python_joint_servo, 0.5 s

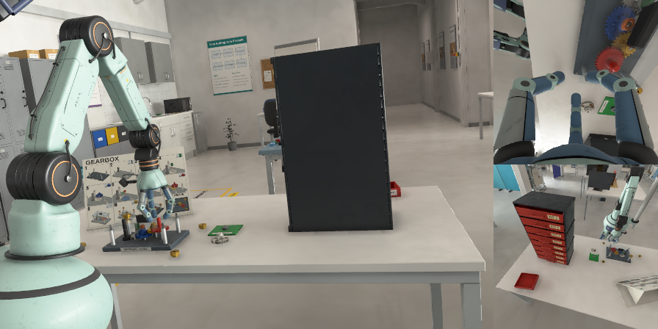R joints -18 17 123 -6 30 19, 350 125 117, 0 1 -100, 100 7 0, 40, tips 0 -28 146, 24 14 146, -24 14 147. Torso joints 205. Base. Camera -524 -1008 472, 75 64 -16, 63 -77 -12
arm.servo_j([-0.318, 0.288, 2.155, -0.098, 0.528, 0.326])
arm.gripper.move(0.040)
arm.move_thumb(0.000, -0.028, 0.146)
arm.move_index(0.024, 0.014, 0.146)
arm.move_middle(-0.024, 0.014, 0.147)
torso.move(0.205)
base.move(0.000, 0.000, 0.000)

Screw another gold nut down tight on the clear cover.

arm.servo_j([-0.123, 0.375, 2.266, -0.060, 0.325, -0.591])
arm.move_index(0.024, 0.013, 0.146)
arm.move_middle(-0.024, 0.015, 0.146)
